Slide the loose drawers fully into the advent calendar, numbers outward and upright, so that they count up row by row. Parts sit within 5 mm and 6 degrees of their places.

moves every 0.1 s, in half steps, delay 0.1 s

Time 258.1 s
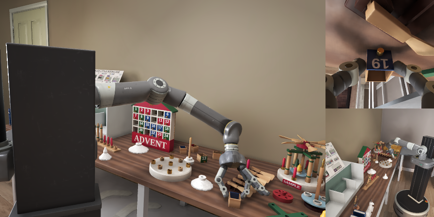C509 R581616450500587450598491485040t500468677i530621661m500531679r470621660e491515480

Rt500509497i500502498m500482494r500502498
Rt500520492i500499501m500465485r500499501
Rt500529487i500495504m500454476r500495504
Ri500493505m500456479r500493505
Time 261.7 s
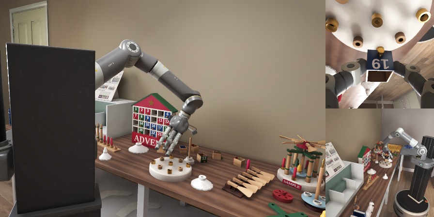C509 R505590516457590504472491404037t500469676i530596676m500529677r470597676e455474494

R479500520500512500500
R494500506500504500500
hold
hold
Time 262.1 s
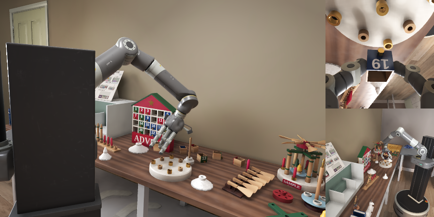C509 R504590518457590506469491406037t500469676i530596676m500529677r470597676e453473495

R484500512503508501500
R467502527503520501500
R452502541500528500500
R448502549500532500500
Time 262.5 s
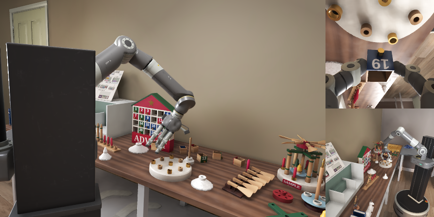C509 R496590525458590514454492412037t500469676i530596676m500529677r470597676e449470495

R445502552500534500500
R445502552500536500500
R445502552500536500500
R446502554500536500500
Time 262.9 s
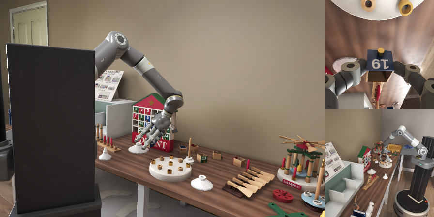C509 R486591535463590523434492425037t500469676i530596676m500529677r470597676e439466496

R447502556503536501500
R446502554503536501500
R448502553501536502500
R451504554501536502500
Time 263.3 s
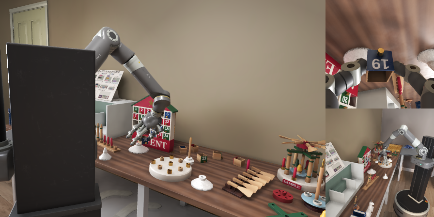C509 R474592548470589533416492447037t500469676i530596676m500529677r470597676e429462495

R452504555502536499500
R451504554502536499500
R451502554503536501500
R454502554503534501500
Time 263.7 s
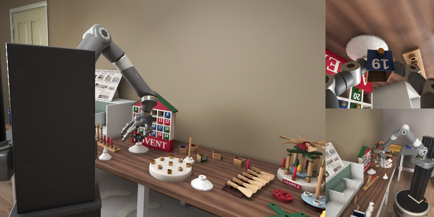C509 R463593561482589542403492475037t500469676i530596676m500529677r470597676e419460495

R454504554503534501500
R455504556503536501500
R456504558503536498500
R457504559503536498500
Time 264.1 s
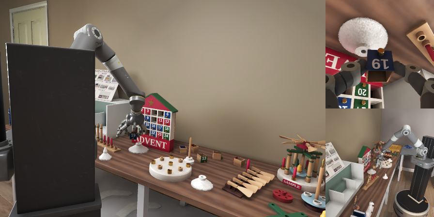C509 R454594572492588547400492499037t500469676i530596676m500529677r470597676e408461496

R456504562504536500500
R460504565503536501500
R463504570502536499500
R469502575503534498500
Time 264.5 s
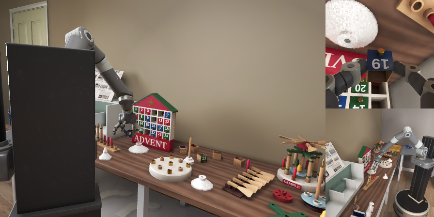C509 R446595587505587548404492526037t500469676i530596676m500529677r470597676e397466498

R480502578503530498500
R494502574502522499500
R510502558502512499500
R517500539
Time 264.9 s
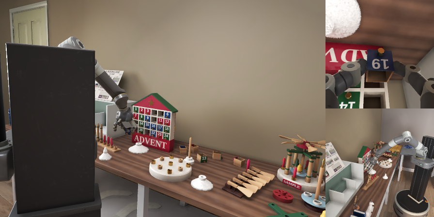C509 R444595602514587548410492542037t500469676i530596676m500529677r470597676e389477504

R514498519
hold
R500500500500500500500
hold
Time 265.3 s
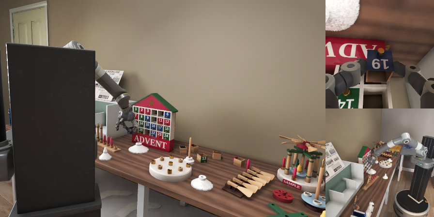C509 R446595605515587548410492542037t500469676i530596676m500529677r470597676e389479505

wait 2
R502498499
hold
R503498501
hold
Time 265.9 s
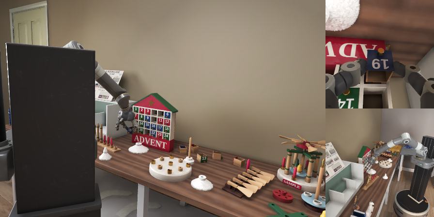C509 R446595605515587548410492542037t500469676i530596676m500529677r470597676e389479505

hold
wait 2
R501500502499502498500
R503502505499504498500
R504502507
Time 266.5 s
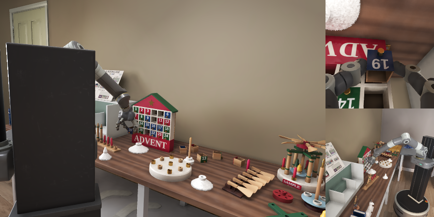C509 R446595606516587547410493543037t500469676i530596676m500529677r470597676e388480506

R507500507
R508498509
R506498510
R506500510
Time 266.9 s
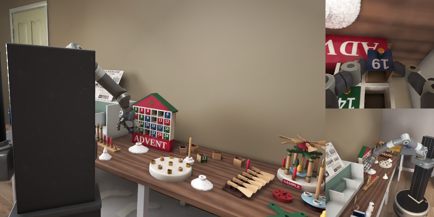C509 R448595607516587547410493544037t500469676i530596676m500529677r470597676e389482507

R505500509
R505500509
R505498511
R506500510
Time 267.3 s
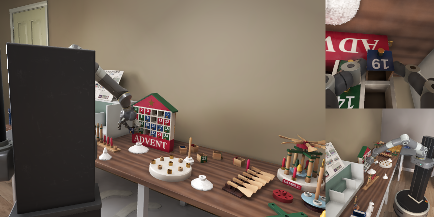C509 R449595610516587547410493544037t500469676i530596676m500529677r470597676e390483508

R505500509
R504500507
Rt500531487i500499500m500455479r500499500
hold
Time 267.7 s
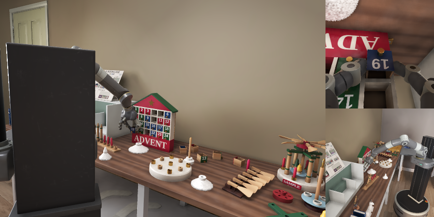C509 R450595611516587547410493544037t500469676i530595676m500529677r470597676e391484509

hold
Rt500521493m500469489r500499500
Rt500505499m500492499r500500501
Rt500499500m500501500r500501500
Rt500497500m500501500
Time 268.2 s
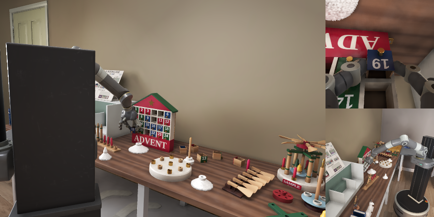C509 R450595611516587547410493544040t500468676i530594676m500531678r470596676e391484509

Rt500497499m500502499
Rt500495500i500504498m500504500r500503498
Rt500494500i500514493m500506500r500515491
Ri500517491r500517490
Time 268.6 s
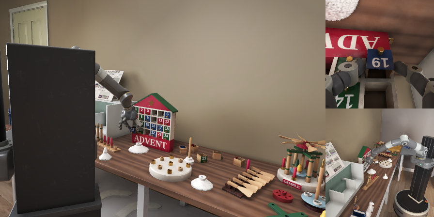C509 R450595611516587547410493544048t500463676i530599674m500535678r470601674e391484509

Rt500497500i500520488m500502500r500518488
Rt500499500i500517488r500515489
R497500495i500512491
R487500480r500507495
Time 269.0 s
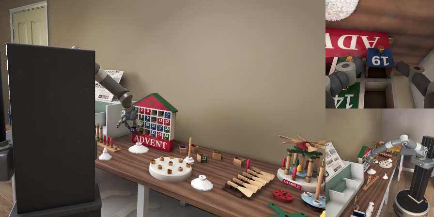C509 R450595611516587547410493544053t500461676i530622660m500537678r470621660e390484508

R477500467i500503497r500503497
R470498467500496500500
R468500475500494500500i500501499r500502498
R470502490497490499500i500504496
